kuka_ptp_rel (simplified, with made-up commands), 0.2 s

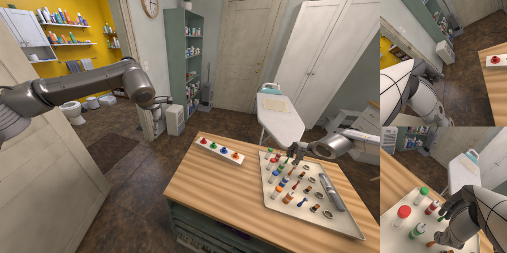R joints 29 95 -49 89 -109 35 -138, 564 -603 123, 3 -1 -100, 93 -37 3, 35, tips 14 26 134, 26 76 136, 7 76 135, -11 44 71. L joints 89 53 -65 100 -113 84 -114, 638 92 337, 0 0 -100, -100 0 0, 104, tips 9 10 133, 25 -112 135, 6 -113 135, -11 -113 131. Torso joints 786. Base. Camera 144 -10 663, 82 -7 -57, -8 -100 0

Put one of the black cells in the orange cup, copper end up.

R: PTP_REL {A1 -3.95, A2 2.68, A3 -1.20, A4 -2.49, A5 4.76, A6 -5.45, A7 -3.69}
R: GRIP(34.9)
L: PTP_REL {A1 -0.02, A2 -0.02, A3 -0.01, A4 -0.08, A5 0.00, A6 -0.04, A7 -0.06}
